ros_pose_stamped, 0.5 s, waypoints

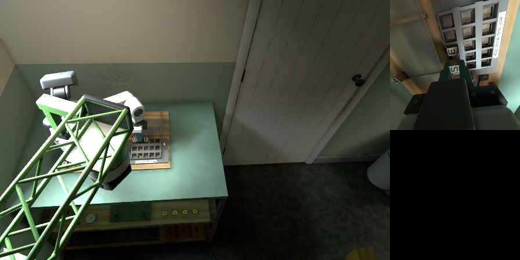R 718 112 76, -1 0 -100, -92 -38 1, 23. Base. Camera -30 -364 1266, 59 14 -79, 31 -95 6
pose: {position: {x: 0.7178, y: 0.1122, z: 0.0760}, orientation: {x: 0.831, y: -0.556, z: -0.002, w: 0.002}}
gripper: {position: 0.0228}
base: {forward: 0.0000, left: 0.0000, turn_left: 0.000}

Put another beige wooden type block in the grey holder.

pose: {position: {x: 0.7175, y: 0.1130, z: 0.0490}, orientation: {x: 0.831, y: -0.556, z: -0.001, w: 0.001}}
gripper: {position: 0.0378}
base: {forward: -0.0001, left: 0.0002, turn_left: 0.000}
